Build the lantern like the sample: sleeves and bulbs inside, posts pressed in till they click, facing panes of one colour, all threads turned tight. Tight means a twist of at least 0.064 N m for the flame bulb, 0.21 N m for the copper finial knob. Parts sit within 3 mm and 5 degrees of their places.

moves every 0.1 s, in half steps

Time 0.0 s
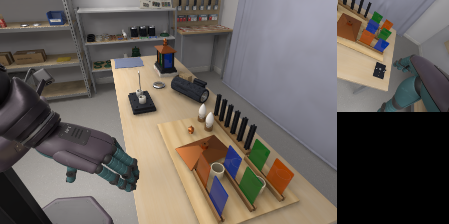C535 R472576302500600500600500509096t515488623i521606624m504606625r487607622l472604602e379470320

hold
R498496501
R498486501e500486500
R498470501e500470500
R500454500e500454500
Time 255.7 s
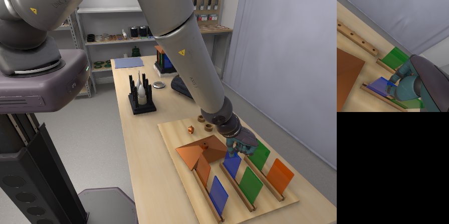C535 R559615354500600500595500532000t515537625i517551625m506543569r490540561l479540556e490488324

Rm500500497r500500497l500500498
hold
R498488501m500501497r500501498l500501498
R498468501
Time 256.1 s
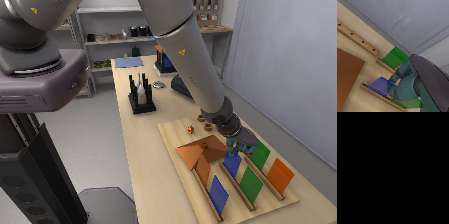C535 R559614354500600500595500532000t516537625i517551625m506543566r491540559l479540553e490488324

R499438509
R497410522500496500500t501510497r499502499
R497402552500488500500
R492416585500478500500
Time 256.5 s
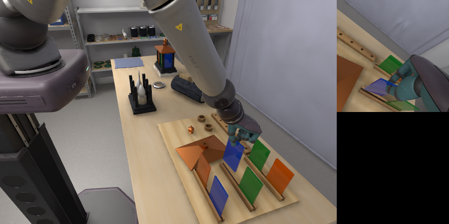C535 R559602358501600500594499534000t515537625i517551625m506544565r490542557l479541552e487478326

R489438614500472500500
R486456630500468500500
R481466636500466500500
R476470638500466500500
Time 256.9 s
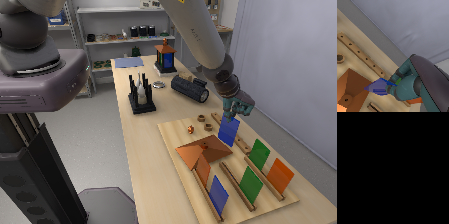C535 R557593378500600500587500550000t515537625i517551625m506544565r490542557l478541552e487472334

R471472637502466499500
R467472636502466499500
R462470634502466499500
R457470631500466500500
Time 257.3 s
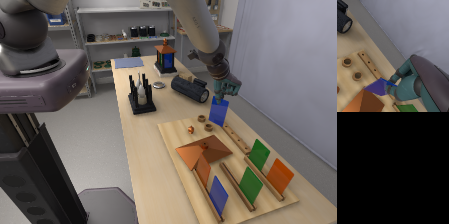C535 R552589401501600501575499566000t515537625i517551625m506544565r490542557l478541552e488470343

R450470630500466500500
R445472629502466499500
R441472624502466499500
R436472622502466499500
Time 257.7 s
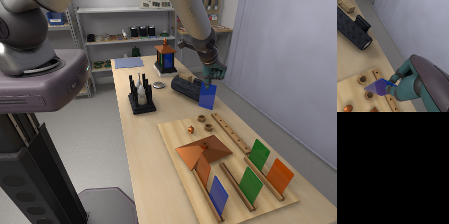C535 R543584423501600501561499580000t515537625i517551625m506544565r490542557l478541552e489469352

R431470619502468499500t503510497i500497499
R424470617502468499500
R419470613500468500500
R413472609500468500500
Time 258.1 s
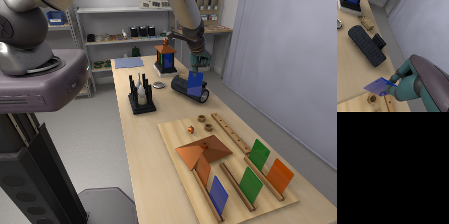C535 R531580443501600501544498590000t516537625i517551625m506544565r490542557l478541552e488467362

R407472604500468500500
R403472599502468499500
R400470596502468499500
R396470591503468501500
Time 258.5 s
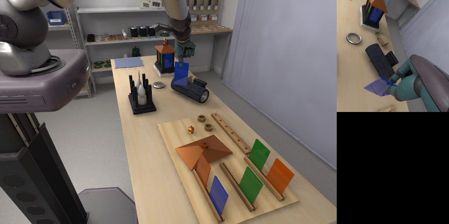C535 R516575461501600502527498596000t516537625i517551625m506544565r490542557l478541552e486466371

R390470587501468502500
R387470582500470500500
R385472576500470500500
R381472573502470499500
